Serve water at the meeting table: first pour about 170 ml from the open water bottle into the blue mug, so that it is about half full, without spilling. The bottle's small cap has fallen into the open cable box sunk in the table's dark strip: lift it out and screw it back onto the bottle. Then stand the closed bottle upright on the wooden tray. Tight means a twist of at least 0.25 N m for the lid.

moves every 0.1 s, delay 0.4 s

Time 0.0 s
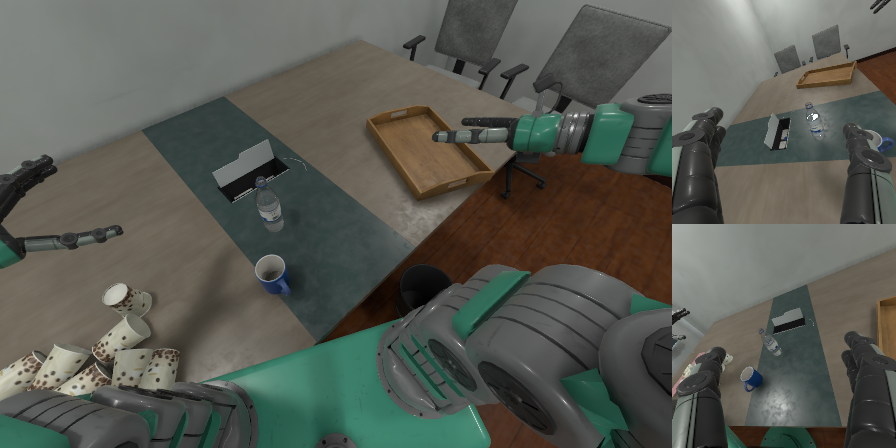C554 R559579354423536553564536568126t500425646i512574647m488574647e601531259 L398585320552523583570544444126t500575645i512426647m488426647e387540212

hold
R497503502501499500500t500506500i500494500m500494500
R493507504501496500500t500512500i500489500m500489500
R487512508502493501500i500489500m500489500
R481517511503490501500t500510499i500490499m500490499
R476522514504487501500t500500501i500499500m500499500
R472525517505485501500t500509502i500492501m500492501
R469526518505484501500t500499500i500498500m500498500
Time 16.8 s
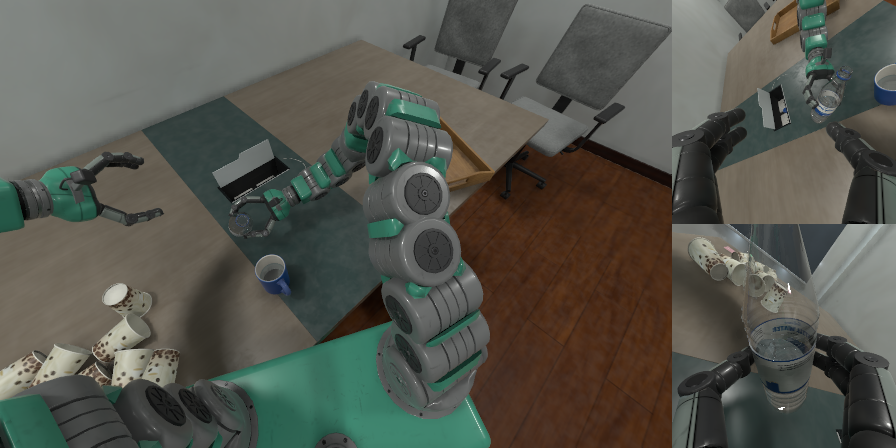C554 R435660362414522454450446568054t500464645i512535646m488535646e522588382 L406607348540563567529560426085t500555646i512453647m488453647e390527253

R527500530490510496500 L512531540494507520500t500492500i500503500m500503500
R528500530491510496500 L512530540494507519500t500491500
R528500530491510496500 L512530540493508517500t500495499i500506499m500506499
R528500530491510496500e524498504 L512530539493509516500t500499500i500501500m500501500
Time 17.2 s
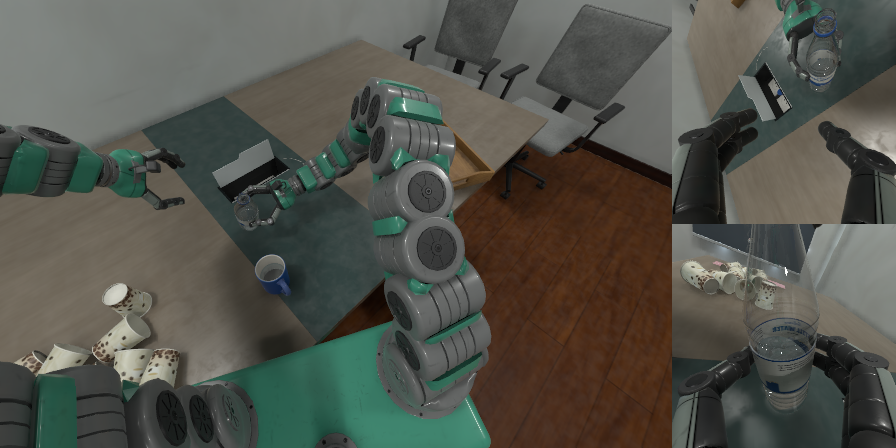C554 R443658375412523459453469583054t500464645i512535646m488535646e530587385 L411621368521581554497556417063t500543646i512464647m488464647e404523283

R528500530491510496500 L512533539493509514500t500497499i500502499m500502499
R527499530492510496500 L511531540493510511500t500498500i500498500m500498500
R526499529492510496500 L510532539492511509500i500499500m500499500
R522503524493508497500 L510533538491511507500
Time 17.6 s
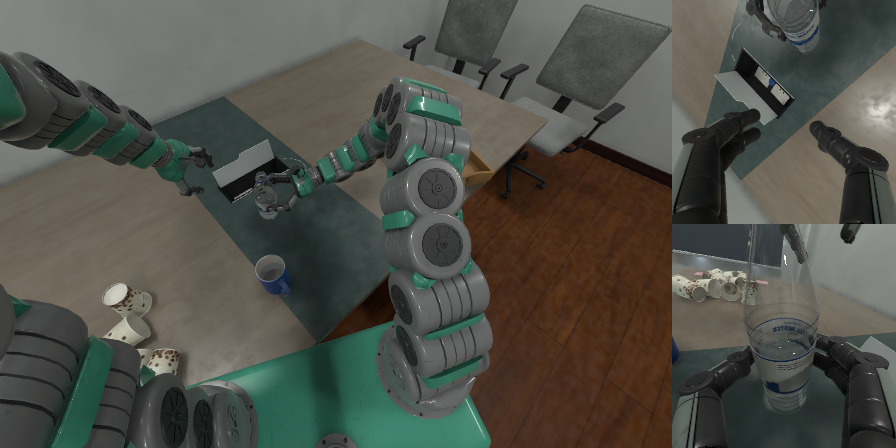C554 R455658388408523470466484593054t500464645i512535646m488535646e542587387 L416635385505590543473543414051t500536646i512469646m488469646e423528311

R516507517495506498500 L510532539492511505500
R508510509 L509532537492511502500
R502511503 L507531535492511501500
R500508500 L506528532492510501500
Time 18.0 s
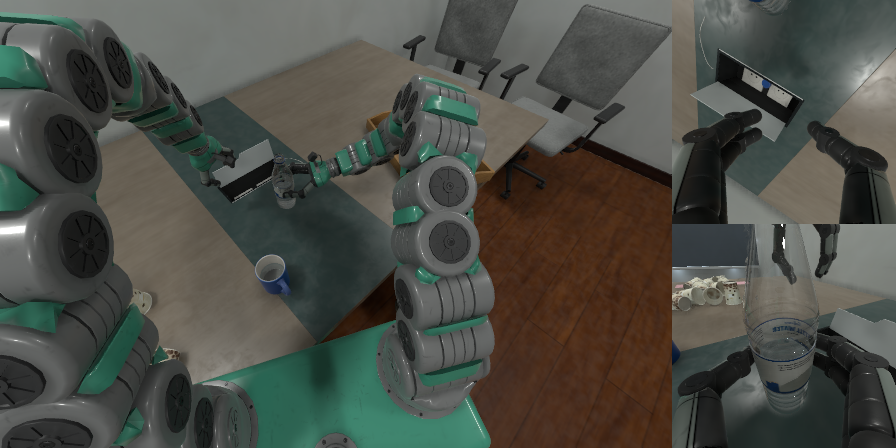C554 R466659400406525479477496597054t500464645i512535646m488535646e552587388 L420647401499595532456528415050t500534645i512467646m488467646e434542335

L506525529493509500500
R500501500500500499500 L505523527494508500500
L505520523495507500500
L504517518496506500500e491534518
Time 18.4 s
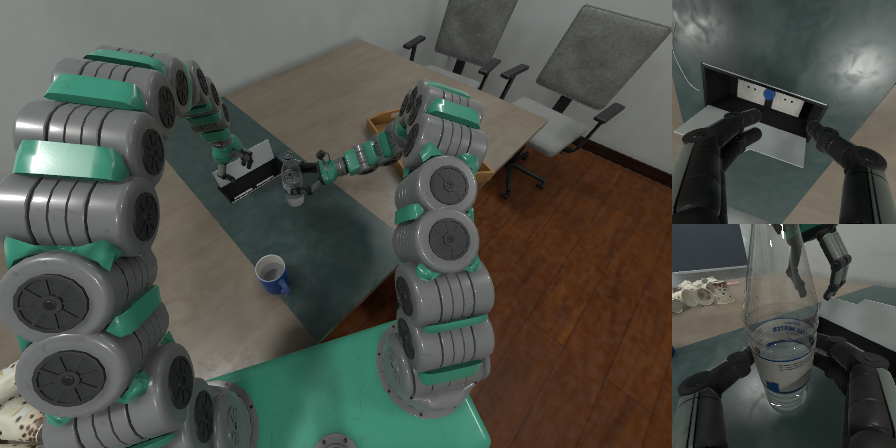C554 R469663403405526482481500598054t500464645i512535646m488535646e553591389 L424660416499598518441514420050t500534645i512467646m488467646e433559354

L501511511497504500500
L500506505
L500503501
hold
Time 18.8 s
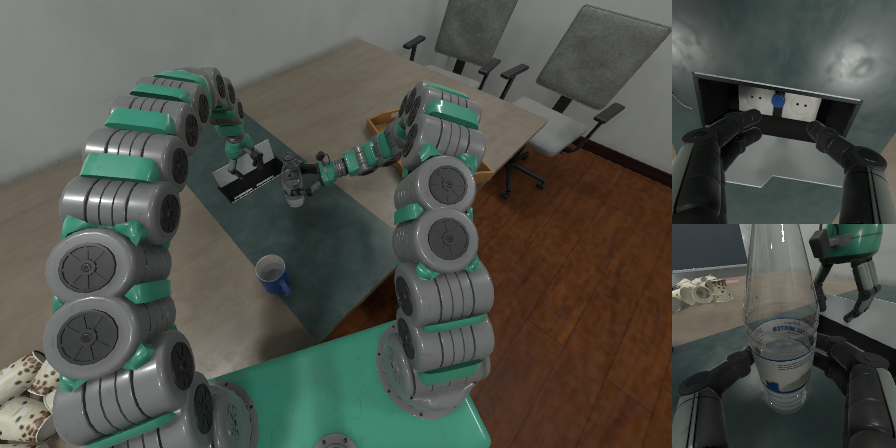C554 R469663403405526482481500598054t500464645i512535646m488535646e553591389 L427669427500600507432505427050t500534645i512467646m488467646e430575365

hold
L499511502499501500500t500499500i500501500m500501500
L499522505t500498500
L499531505499500500500t500493498i500505499m500505499
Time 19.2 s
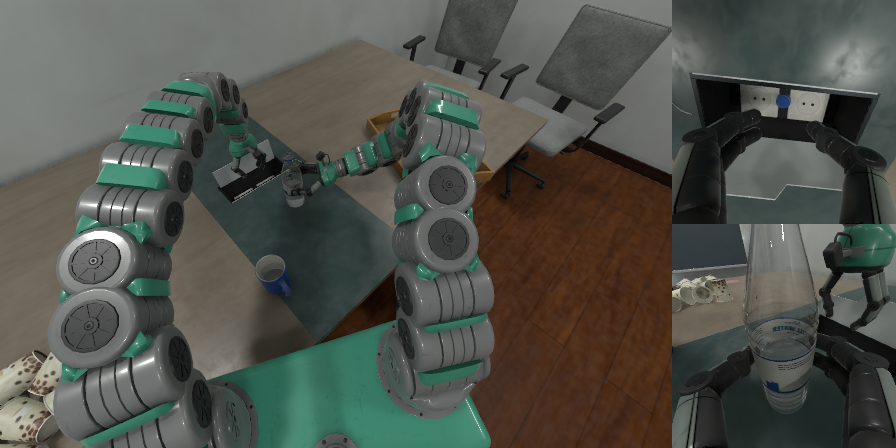C554 R469663403405526482481500598054t500464645i512535646m488535646e553591389 L427672429500600506430504429050t500534645i512467646m488467646e429578367

L499534504499500500500t500498500i500501500m500501500
L500537502498500500500t500493499i500506499m500506499
L500534501498500500500t500501501i500500501m500500501
L500525501
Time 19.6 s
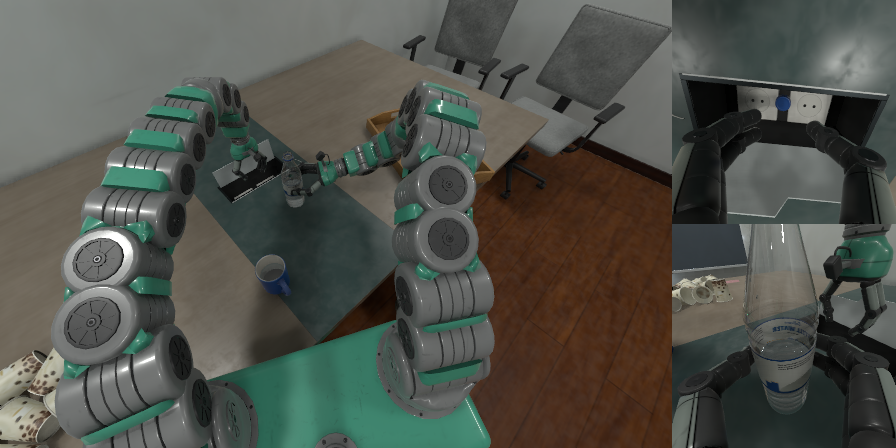C554 R469663403405526482481500598054t500464645i512535646m488535646e553591389 L427680431500600504430503429047t500532645i512468646m488468646e427586370

L500517500
L500511500
L500509501500500500500t500501500
L500509501
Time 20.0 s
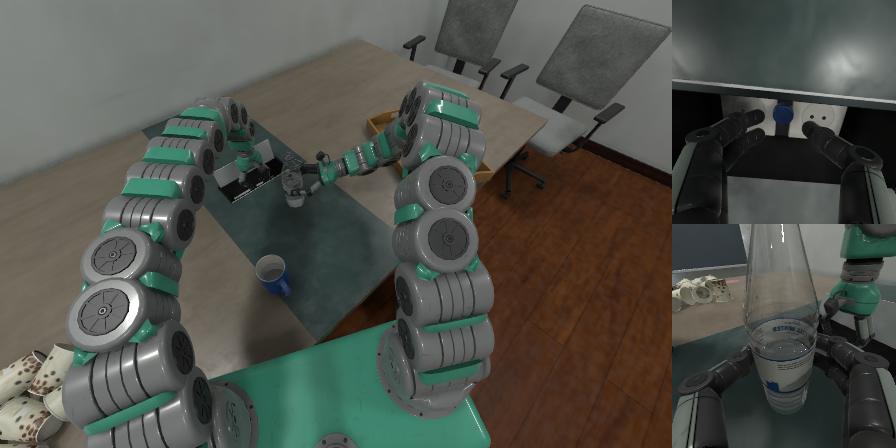C554 R469663403405526482481500598054t500464645i512535646m488535646e553591389 L427693431500600500430500429040t500529645i512471646m488471646e426599373

L500509500
hold
hold
hold
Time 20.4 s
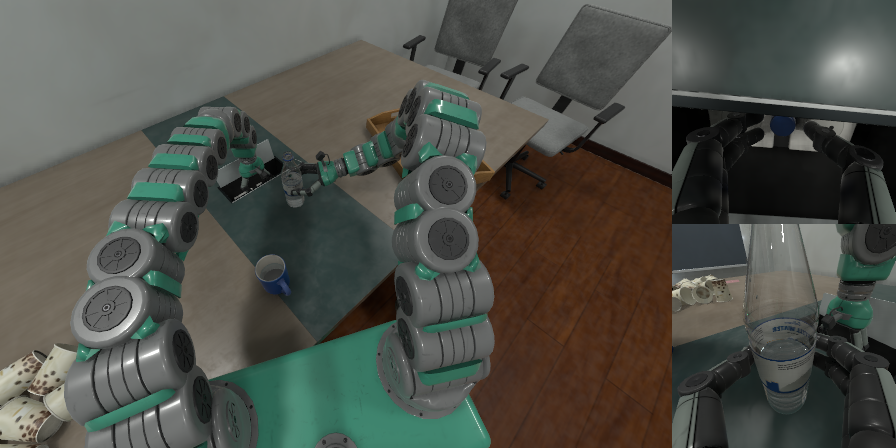C554 R469663403405526482481500598054t500464645i512535646m488535646e553591389 L427699431500600500430500429044t500531645i512470647m488470647e426603374

L500500499t500497500i500503500m500503500
Lt500495500i500505500m500505500
hold
Lt500495500i500505500m500505500
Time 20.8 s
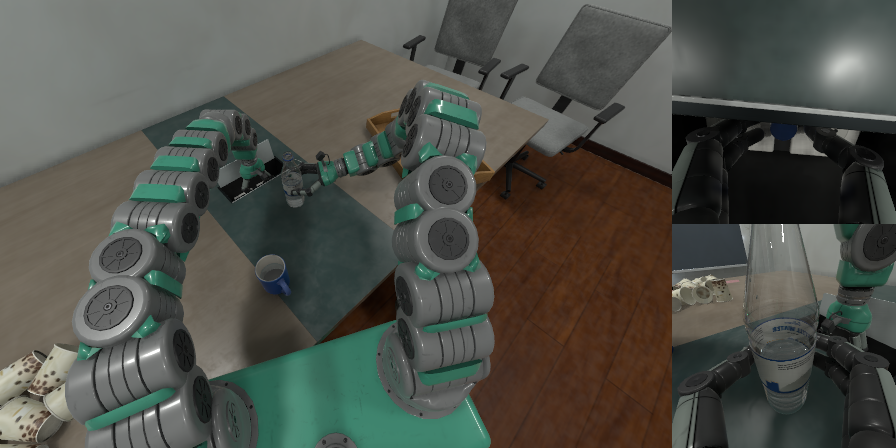C554 R469663403405526482481500598054t500464645i512535646m488535646e553591389 L427700431500600501430501429043t500531645i512470647m488470647e426603374

Lt500495500i500505500m500505500
Lt500495500i500505500m500505500
Lt500495500i500505500m500505500
Lt500495500i500505500m500505500
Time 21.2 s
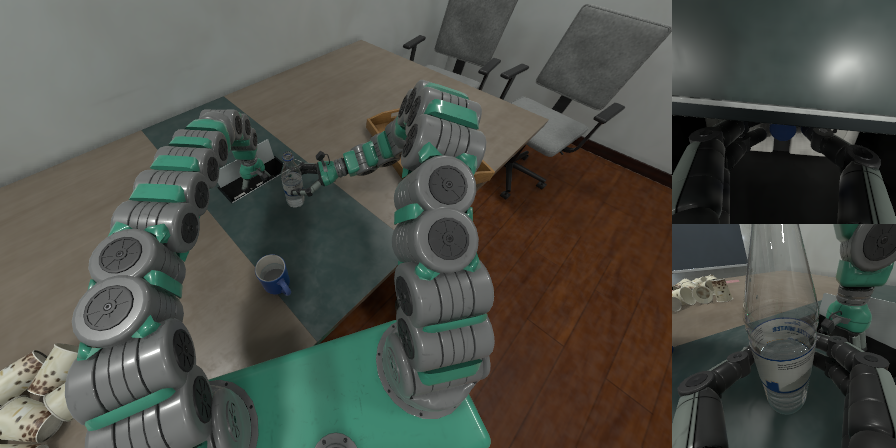C554 R469663403405526482481500598054t500464645i512535646m488535646e553591389 L427700431500600501430501429035t500527645i512474647m488474647e426603373

Lt500501500i500505500m500501500
Lt500499499i500501499m500502499
Lt500495498i500503498m500505498
Lt500490497i500504498m500507498
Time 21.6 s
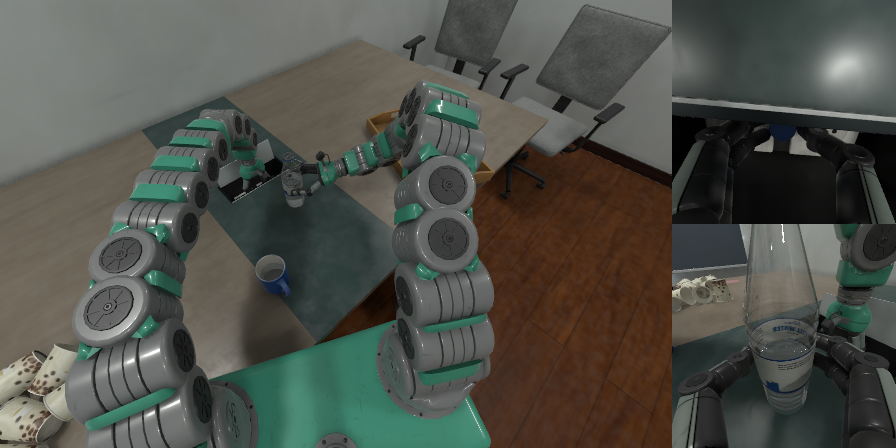C554 R469663403405526482481500598054t500464645i512535646m488535646e553591389 L427700431500600501430501429026t500522646i512479647m488478647e426603373

Lt500489497i500506498m500507498
hold
Lt500491497m500508498
hold
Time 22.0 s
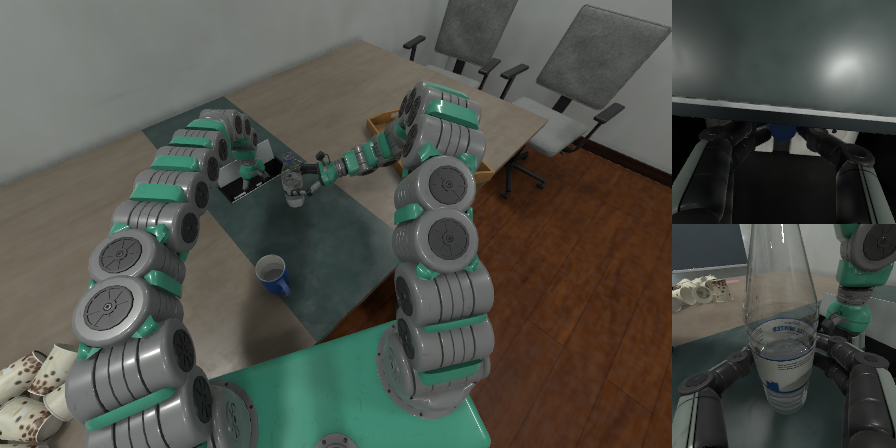C554 R469663403405526482481500598054t500464645i512535646m488535646e553591389 L427700431500600500430500429024t500521645i512481646m488479647e426603373

hold
L500494500
L500487500501500500500
L499477500502500500500
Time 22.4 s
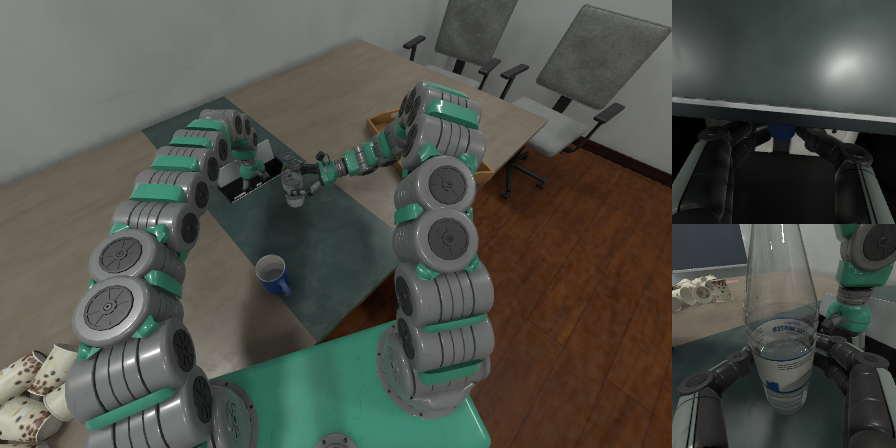C554 R469663403405526482481500598054t500464645i512535646m488535646e553591389 L427700431500600500430500429023t500520645i512481646m488479647e426603374

L499468500502500500500
L500462499502500500500
L501459499502499500500
L502456498503494499500
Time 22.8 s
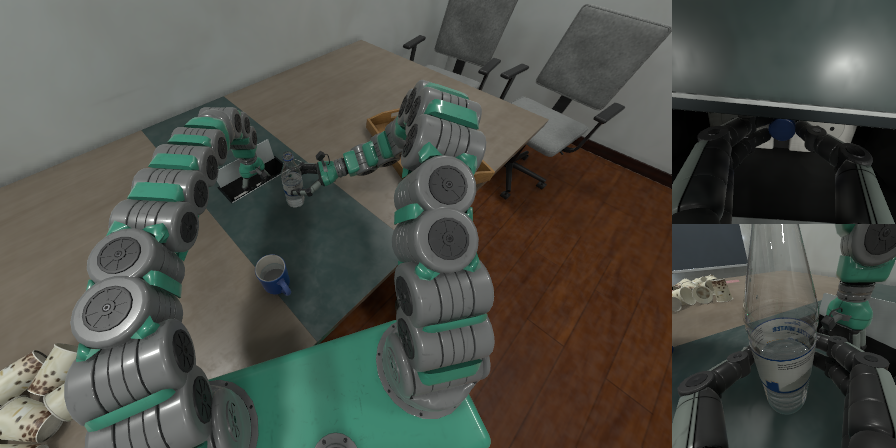C554 R469663403405526482481500598054t500464645i512535646m488535646e553591389 L427696431500600502430501429023t500520645i512481646m488479647e426597372

L506457496504488497500
L510455493505478495500
L514454490505470492500
L515455487505466491500
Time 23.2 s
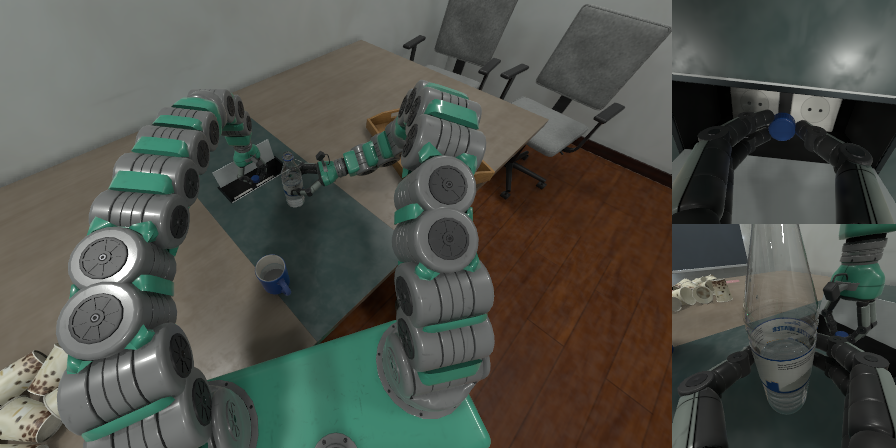C554 R469663403405526482481500598054t500464645i512535646m488535646e553591389 L427679431500600506431505428023t500520645i512481646m488479647e428581368

L516456489506464491500
L517457488505464491500
L517459488505464491500
L517461488504464491500
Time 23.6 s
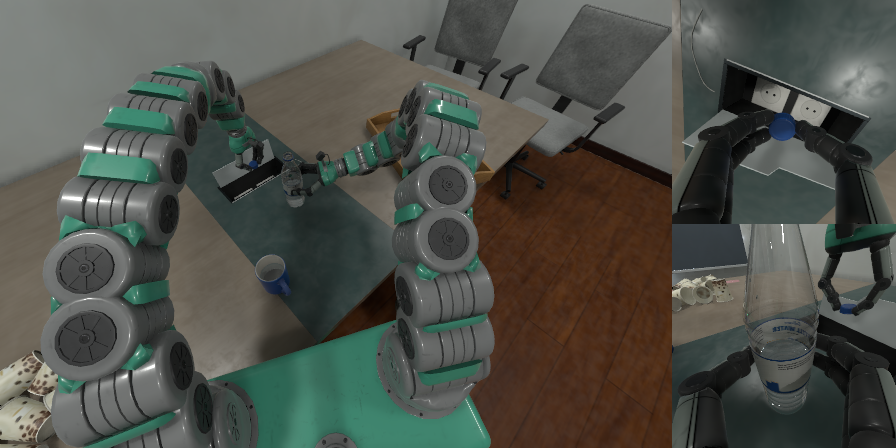C554 R469663403405526482481500598054t500464645i512535646m488535646e553591389 L432659427505599516462517409023t500520645i512481646m488479647e433560357

L518465489503464492500
L518469488501464492500
L517473488500463492500
L517477489499463493500
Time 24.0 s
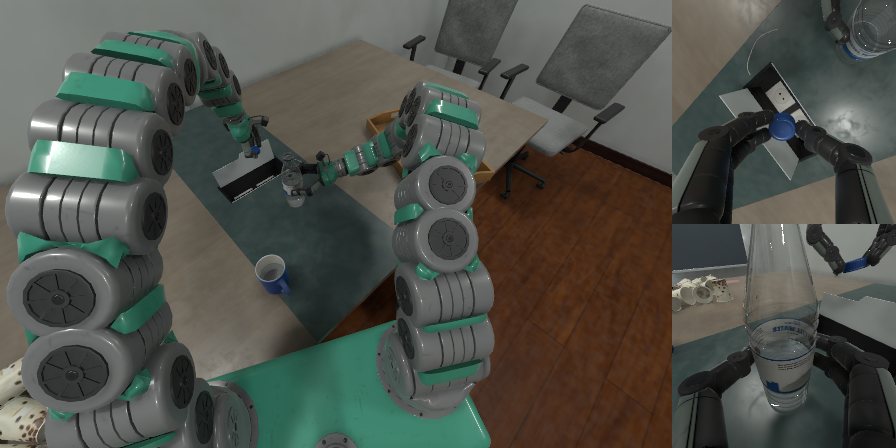C554 R469663403405526482481500598054t500464645i512535646m488535646e553591389 L439640422507596529519527406023t500520645i512481646m488479647e441544344

L517482489498463493500
L517485489497463493500
L517490489495463493500
L518494491493464493500
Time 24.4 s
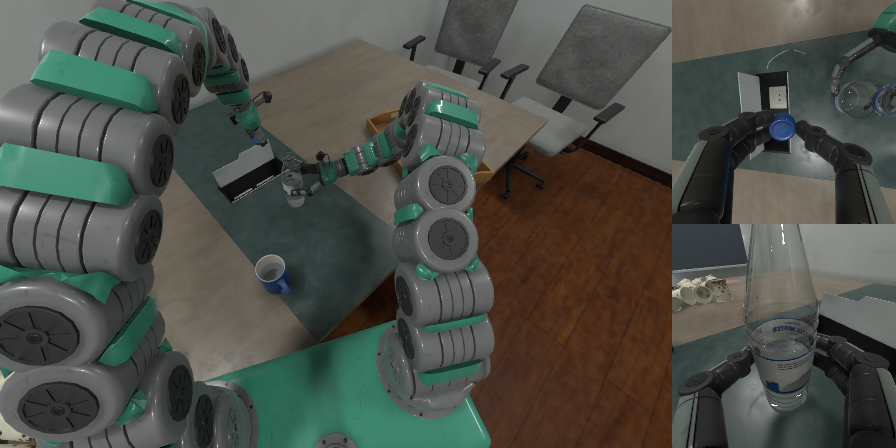C554 R469663403405526482481500598054t500464645i512535646m488535646e553591389 L447627417500594533569524432023t500520645i512481646m488479647e454536335

L517497490492464493500
L516499490492464492500
L515501490492464492500
L515501492492465492500
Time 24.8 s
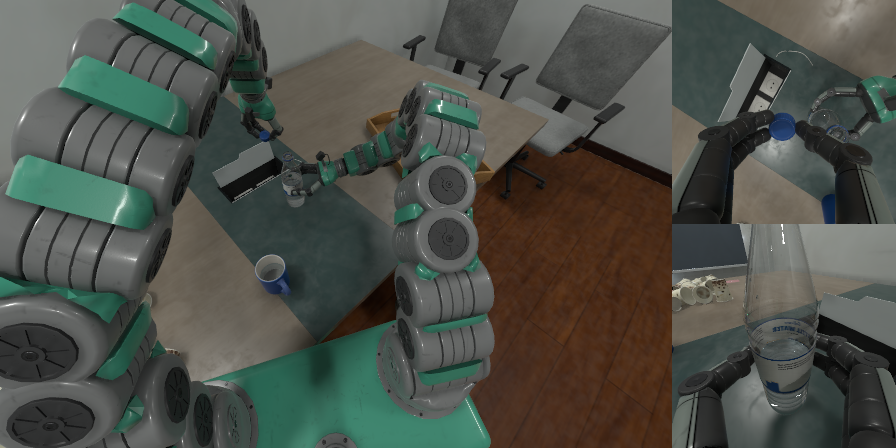C554 R469663403405526482481500598054t500464645i512535646m488535646e553591389 L456621411492597524598512485023t500520645i512481646m488479647e462536333

L514501492492468493500
L511501493493474494500
L508502495495480495500
L505502497496488497500
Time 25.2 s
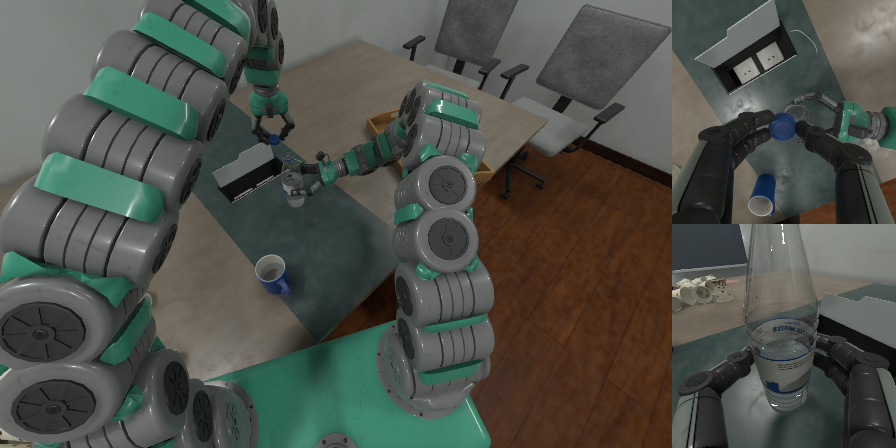C554 R469663403405526482481500598054t500464645i512535646m488535646e553591389 L463621406494599509592502538023t500520645i512481646m488479647e461539338

L503500499498494498500
hold
L501499500500499499500
hold
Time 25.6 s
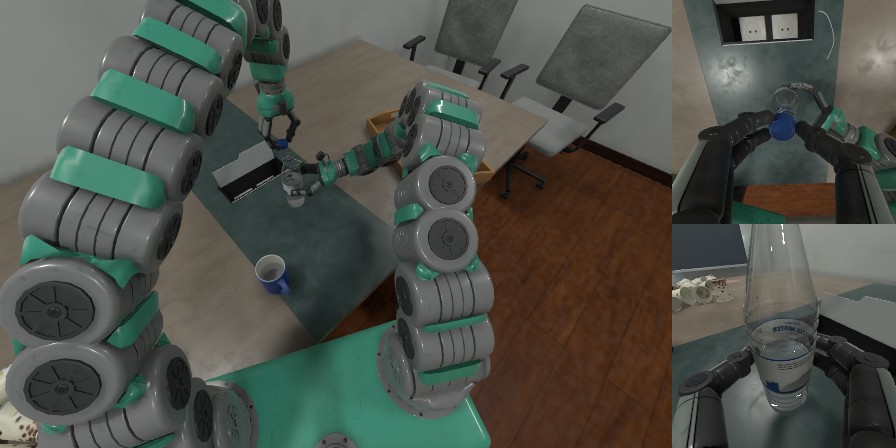C554 R469663403405526482481500598054t500464645i512535646m488535646e553591389 L467621404499600501577501564023t500520645i512481646m488479647e459540342

L500500500
hold
hold
L501504500
